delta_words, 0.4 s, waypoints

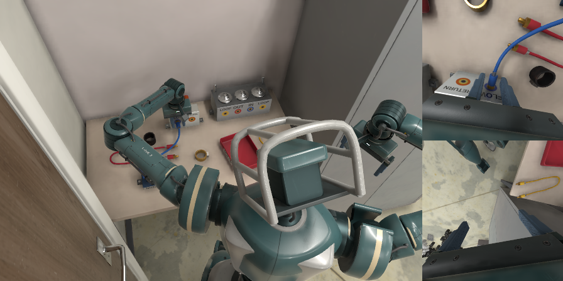R 444 790 519, 7 99 7, -64 -1 77, 110. L -130 1044 855, -1 100 2, -97 0 -23, 34. Base. Camera 1107, 1 81 59, 100 -1 0

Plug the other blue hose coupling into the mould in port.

R right 0 L left 18 up 34 near 32 ccw 2 B500500500
